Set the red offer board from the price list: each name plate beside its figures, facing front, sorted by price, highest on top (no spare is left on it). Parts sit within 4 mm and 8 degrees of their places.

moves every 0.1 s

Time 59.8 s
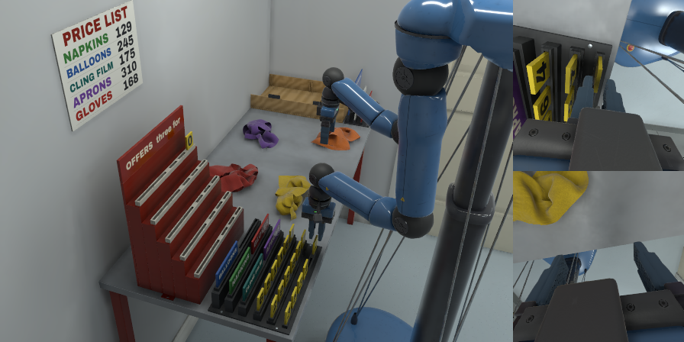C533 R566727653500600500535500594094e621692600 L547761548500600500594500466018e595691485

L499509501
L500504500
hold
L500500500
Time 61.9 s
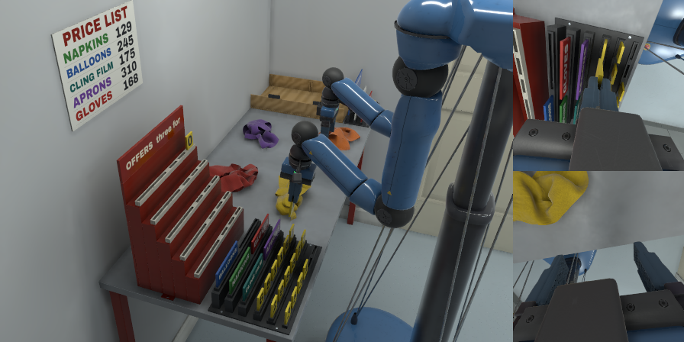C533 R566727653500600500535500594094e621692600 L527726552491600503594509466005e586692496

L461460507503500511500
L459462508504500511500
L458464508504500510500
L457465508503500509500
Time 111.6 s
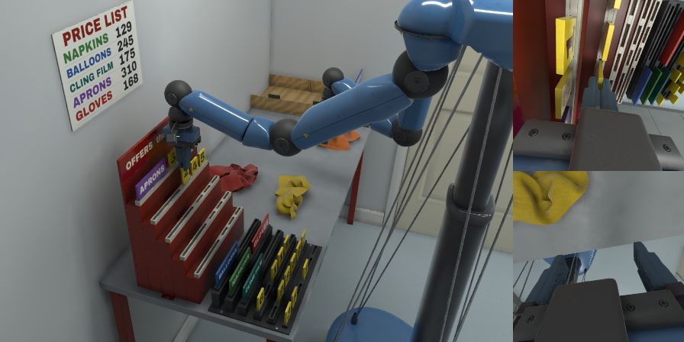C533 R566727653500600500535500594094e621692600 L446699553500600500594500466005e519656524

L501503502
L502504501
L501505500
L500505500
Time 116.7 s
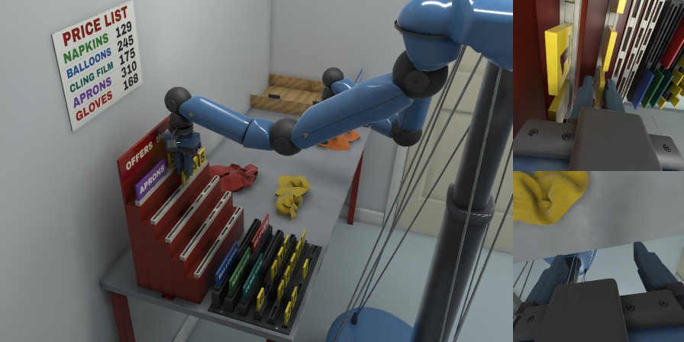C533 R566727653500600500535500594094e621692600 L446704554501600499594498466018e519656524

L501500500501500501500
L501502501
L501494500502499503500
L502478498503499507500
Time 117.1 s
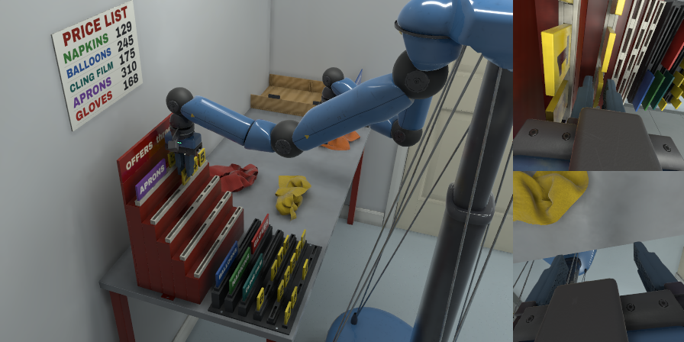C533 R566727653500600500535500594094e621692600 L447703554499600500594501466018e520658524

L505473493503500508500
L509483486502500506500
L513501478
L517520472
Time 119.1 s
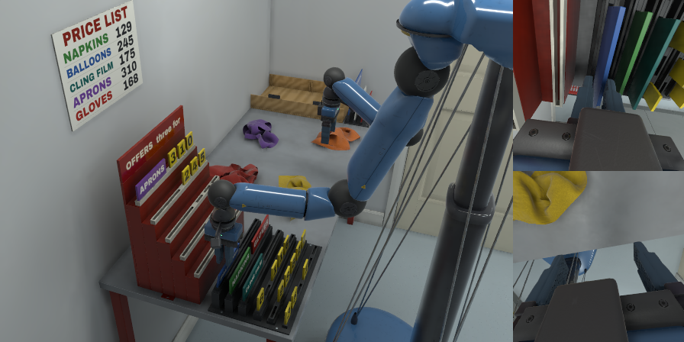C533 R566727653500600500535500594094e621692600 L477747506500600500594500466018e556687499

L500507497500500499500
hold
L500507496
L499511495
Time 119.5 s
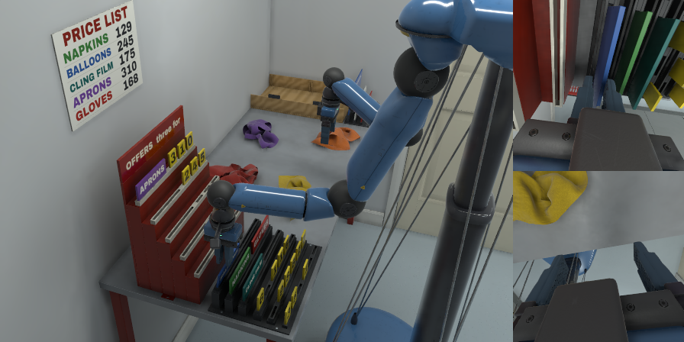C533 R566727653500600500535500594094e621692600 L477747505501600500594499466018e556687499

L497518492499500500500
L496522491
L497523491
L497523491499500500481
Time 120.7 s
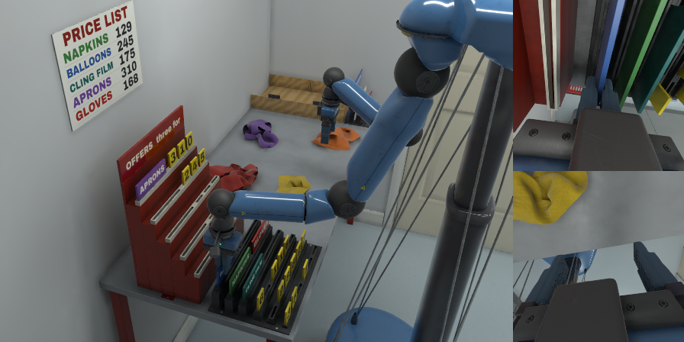C533 R566727653500600500535500594094e621692600 L476752502500600499594500466010e555687498

L499493502
L498480503
L496466503
L491458505
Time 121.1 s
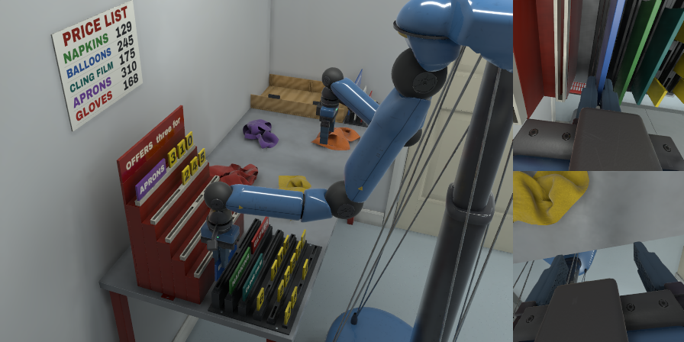C533 R565727653500600500535500594094e621692600 L474744503500600500594500466010e554686499

L484455507
L478456508
L473458508
L471460509500500500500
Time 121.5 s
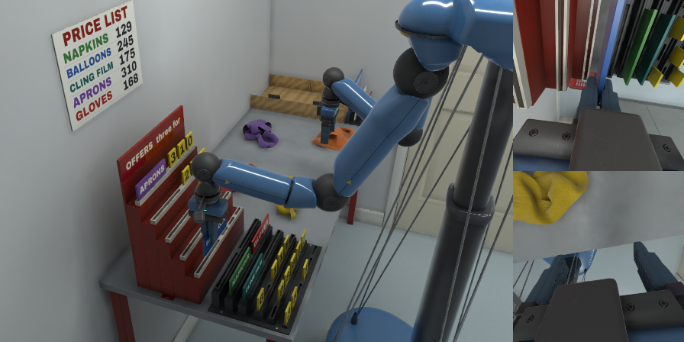C533 R566727653500600500535500594094e621692600 L467727506500600499594500466010e543682500

L470460511500500502500
L470461512501500503500
L468462512501500503500
L466465512
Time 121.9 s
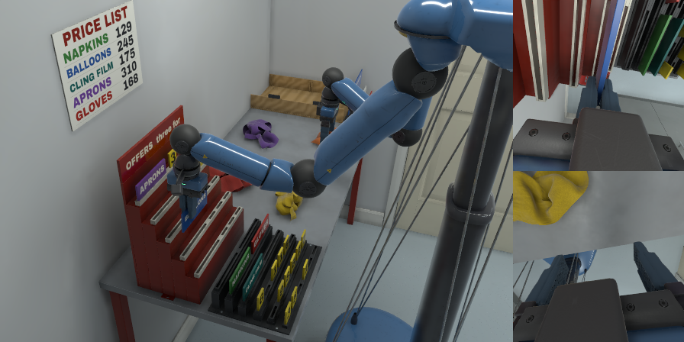C533 R566727653500600500535500594094e621692600 L452708512497600500594503466010e529672503

L464469512500500499500
L465478512499500498500
L469489511499500498500
L478499508
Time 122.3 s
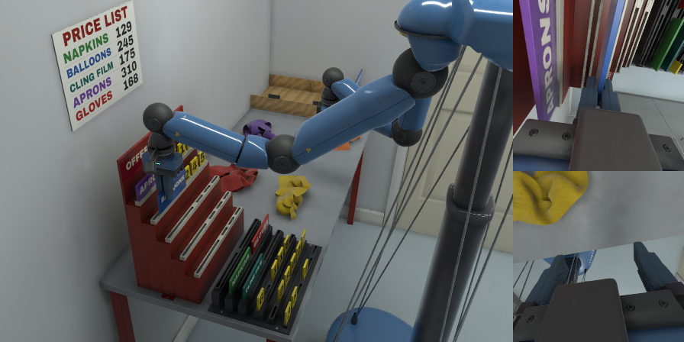C533 R566727653500600500535500594094e621692600 L437698517500600499594500466010e514656507

L489506503
L498508500
L501504499
hold
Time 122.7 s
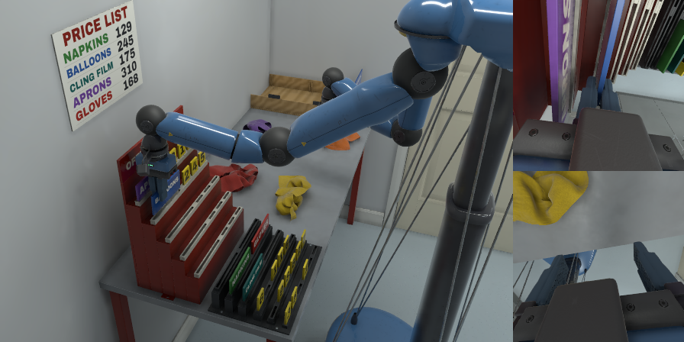C533 R566727653500600500535500594094e621692600 L434700518500600499594500466010e512654507

L500500500
hold
L500501500500500499500
L500502498501500499500
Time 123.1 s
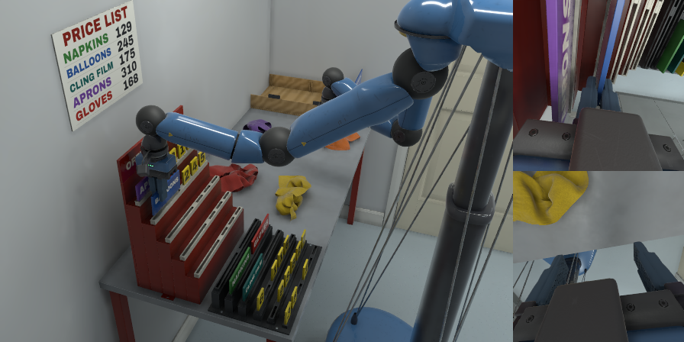C533 R566727653500600500535500594094e621692600 L434701518500600499594500466010e512653507

L499503497503500499500
L499504497
L500504498502500500500
L500505499
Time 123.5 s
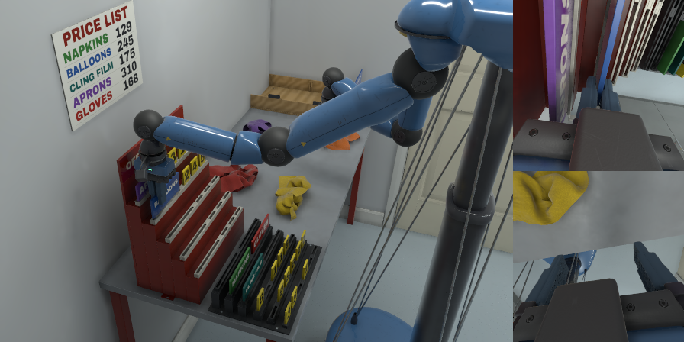C533 R566727653500600500535500594094e621692600 L433703517501600502594500466010e512653506

L500505500
L500505501
L500505500
L500505500
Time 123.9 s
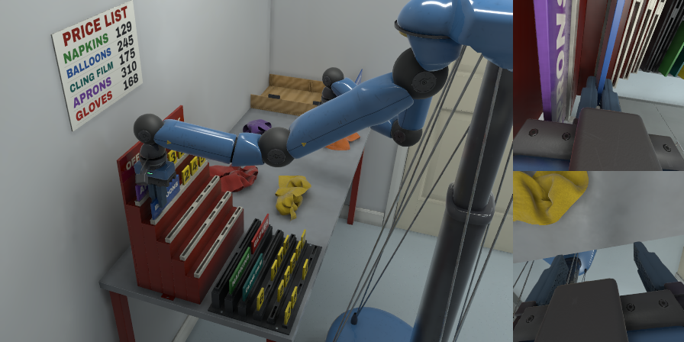C533 R566727653500600500535500594094e621692600 L433705517501600503594500466010e512653506

L501505500
L501503500
L500501500
hold
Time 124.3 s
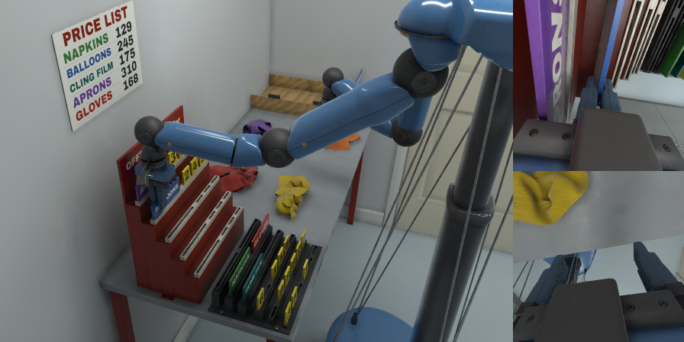C533 R566727653500600500535500594094e621692600 L433706517501600502594500466010e512653506

hold
L500501500500500500510
L500501500500500500508
hold
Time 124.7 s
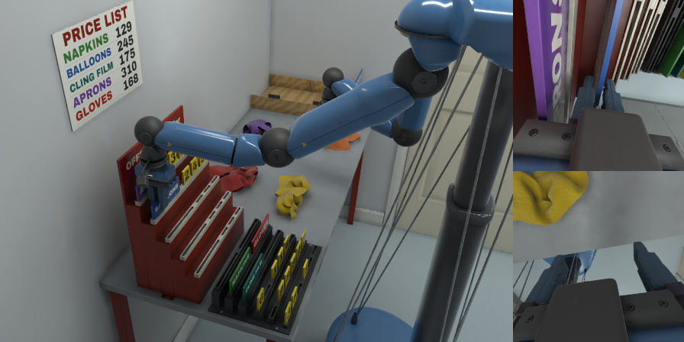C533 R566727653500600500535500594094e621692600 L433707517501600502594500466016e512653506

hold
L500498500
L500492500
L501484500
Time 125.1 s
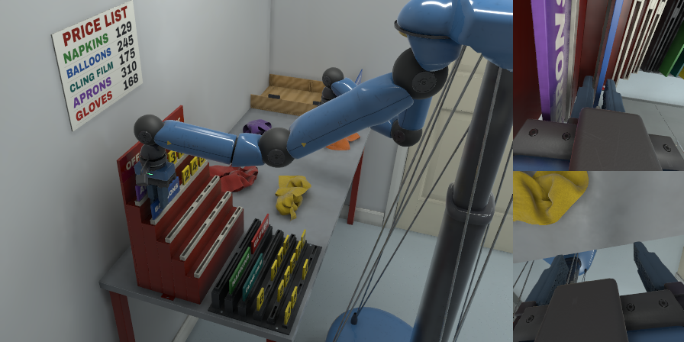C533 R566727653500600500535500594094e621692600 L433705517501600502594500466018e512653506

L501474500501500502500
L503469499502500505500
L510472497503500508500
L518479495503500510500
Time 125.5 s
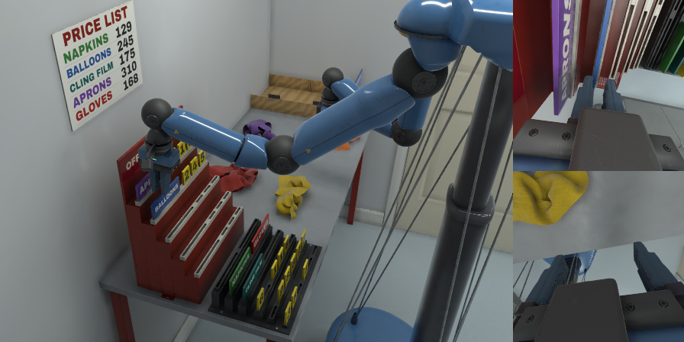C533 R566727653500600500535500594094e621692600 L435694516493600505594508466018e515658505

L528489492504500512500
L537499490505500512500
L542507489504500510500
L544513488502500506500
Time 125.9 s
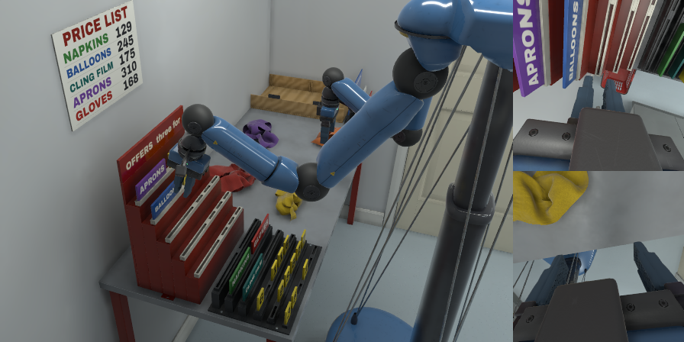C533 R566727653500600500535500594094e621692600 L450692512476596511591526467018e533675501

L544519488501500503500
L543522488500500500500
L542524489499500498500
L542526489498500497500
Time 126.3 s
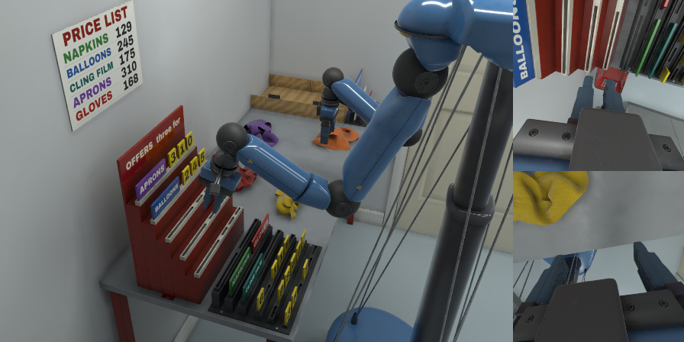C533 R566727653500600500535500594094e621692600 L471702507475596511590528467018e552686498

L542527488498500496500
L541527489498500494500
L540529489497500493500
L539530489496500492500
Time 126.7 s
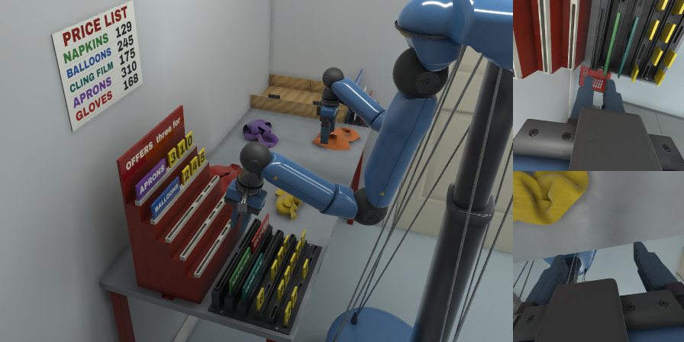C533 R566727653500600500535500594094e621692600 L489715502483598507592518466018e570691497

L539531490496500491500
L538532490497500491500
L537533490497500492500
L536534490497500493500
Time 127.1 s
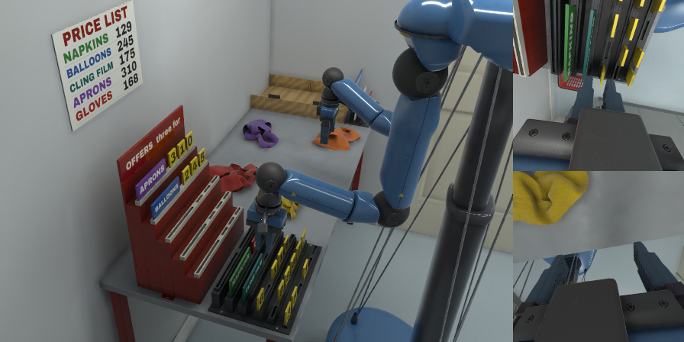C533 R566727653500600500535500594094e621692600 L506729497496600502594505466018e584692497

L535535491497500494500
L533535491498500496500
L531536492
L528537493
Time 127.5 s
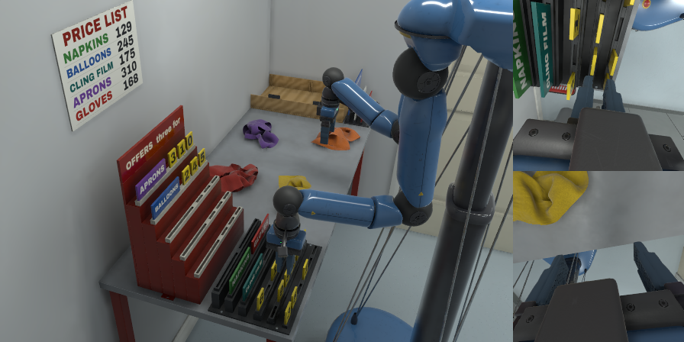C533 R566727653500600500535500594094e621692600 L520746494501600500594499466018e598691497

L522537494
L516533495
L509524498
L503514499
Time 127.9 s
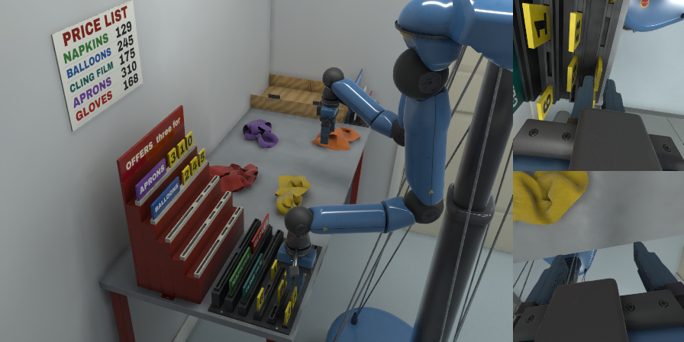C533 R566727653500600500535500594094e621692600 L526758492501600500594499466018e605690498

L500506500
hold
hold
hold
hold
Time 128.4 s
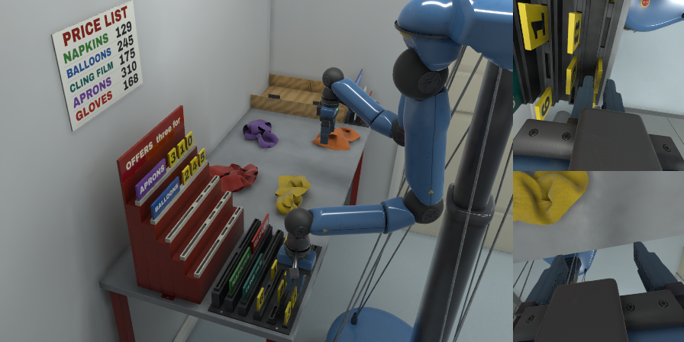C533 R566727653500600500535500594094e621692600 L526759492500600500594500466018e605690498

L500511499
L500520499
L500516499
L500507499
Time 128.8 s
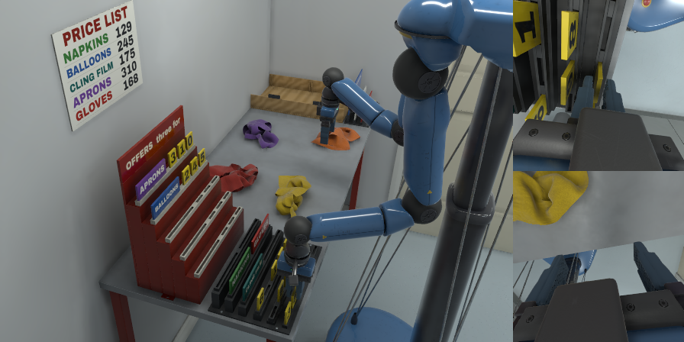C533 R566727653500600500535500594094e621692600 L526766492501600500594499466018e604690498

L500502500
hold
hold
L500500500500500500482
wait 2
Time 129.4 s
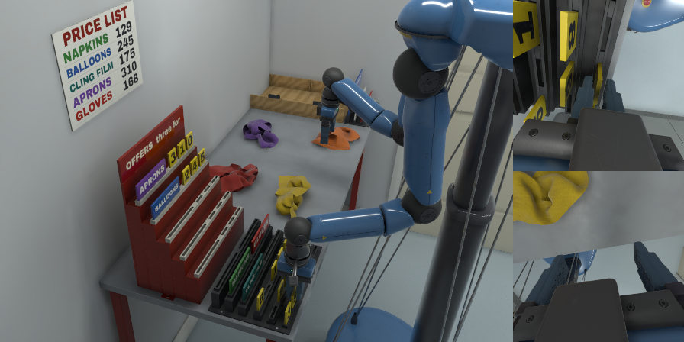C533 R566727653500600500535500594094e621692600 L526766492501600500594499466018e604690498

hold
hold
hold
L500498500
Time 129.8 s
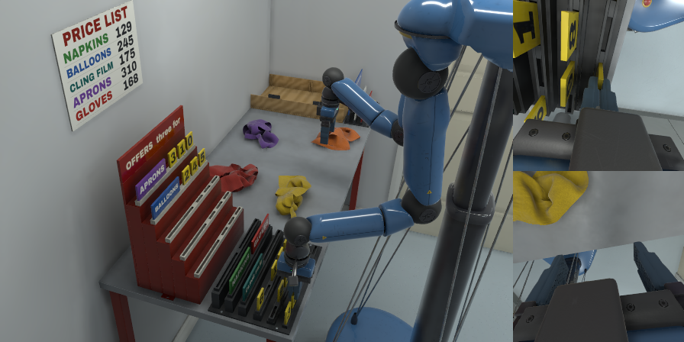C533 R566727653500600500535500594094e621692600 L526766492500600500594500466005e604690498

L500492500
L500485500
L498472503
L496461507
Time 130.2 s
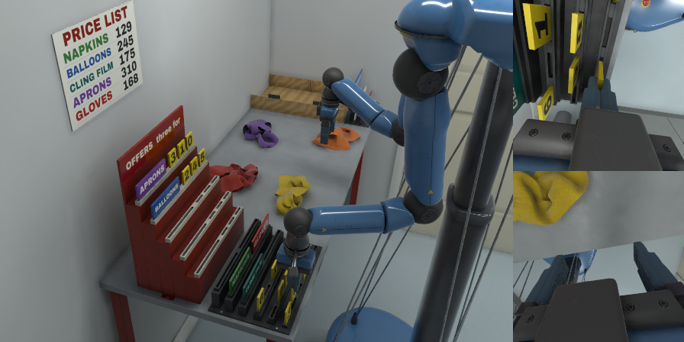C533 R566727653500600500535500594094e621692600 L526759492500600500594500466005e605690498

L491456514500500500500
L485455520
L481458526
L478462530
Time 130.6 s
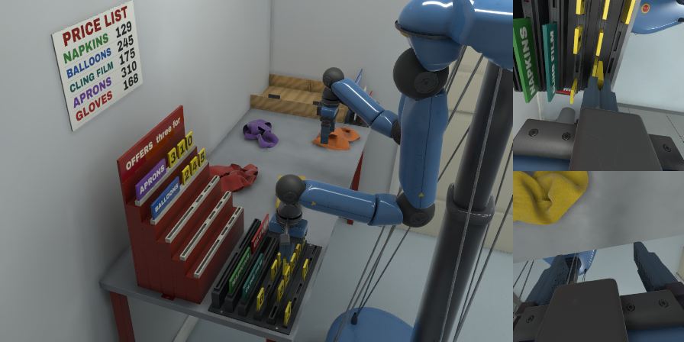C533 R566727653500600500535500594094e621692600 L519737502500600499594500466005e599691496

L476465533501500502500
L476467535502500504500
L476469537503500507500
L475471538504500509500
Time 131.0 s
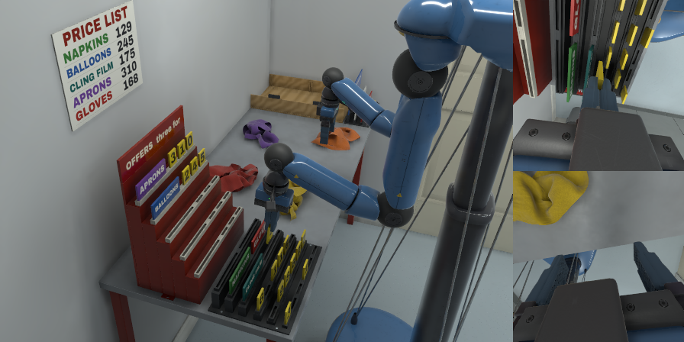C533 R566727653500600500535500594094e621692600 L509725516494600501594506466005e586692497

L474474539504500508500
L472476541503500507500
L471479541503500506500
L471481541502500504500
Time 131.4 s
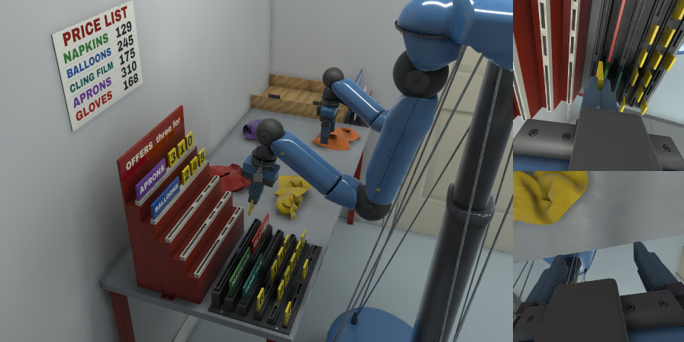C533 R566727653500600500535500594094e621692600 L495713536482598506592519466005e573691502

L471483541501500502500
L470485541
L470488541500500499500
L470490540499500498500
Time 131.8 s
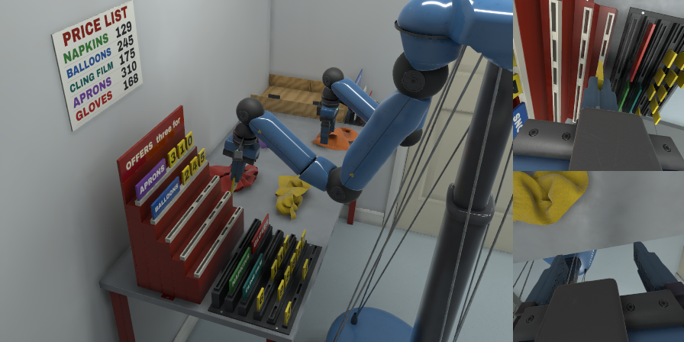C533 R566727653500600500535500594094e621692600 L482707554482598506592518466005e556686513

L469494540499500495500
L469499539498500493500
L471505536497500492500
L475511531497500492500
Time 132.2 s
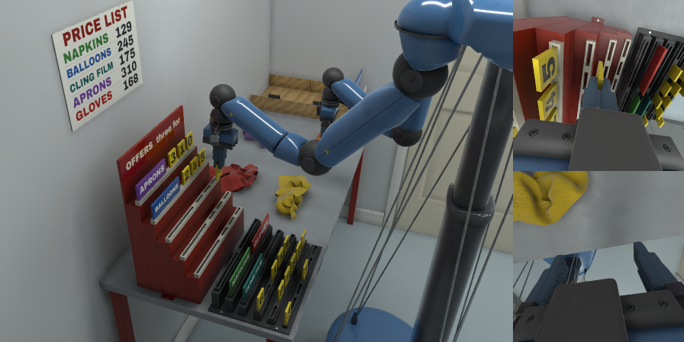C533 R566727653500600500535500594094e621692600 L469708571494600501594506466005e539673527

L483513520498500493500
L491511510499500495500
L497506502
L500501499
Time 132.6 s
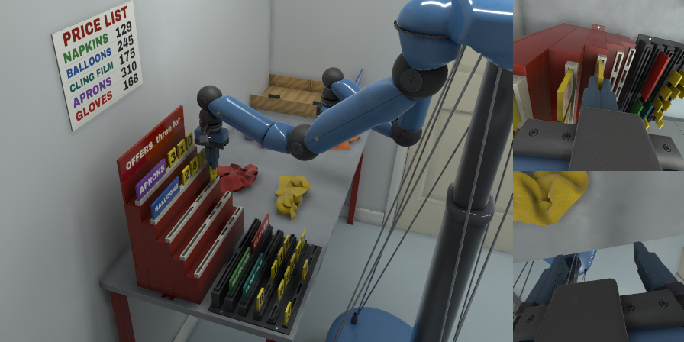C533 R566727653500600500535500594094e621692600 L465712575500600500594500466005e531665532

hold
hold
hold
L501501501
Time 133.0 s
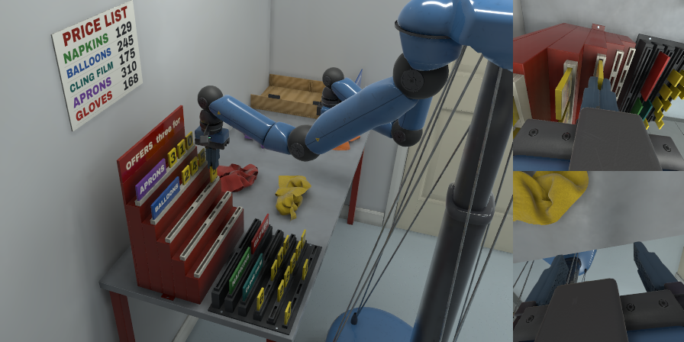C533 R566727653500600500535500594094e621692600 L465712575500600500594500466005e531665532

L501502501
L501503501
L501504500
L501505500
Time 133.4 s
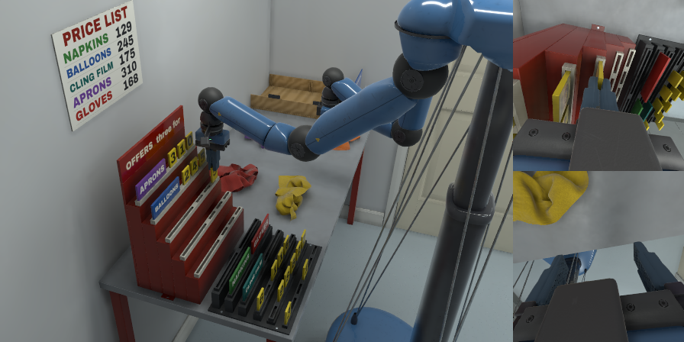C533 R566727653500600500535500594094e621692600 L465713576500600500594500466005e532665532

L500506500
L500506500
L500505500
L500505500
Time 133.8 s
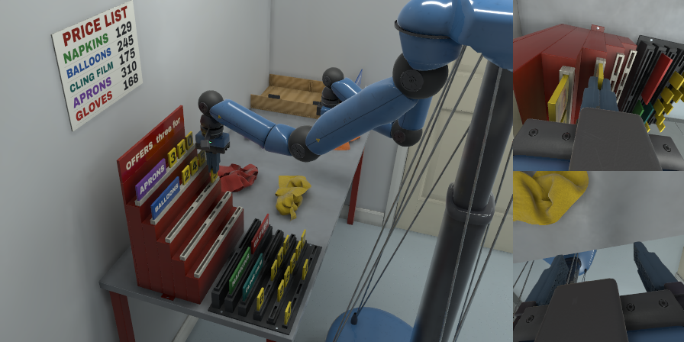C533 R566727653500600500535500594094e621692600 L465716575500600500594500466005e532665532

hold
L500504500
hold
hold
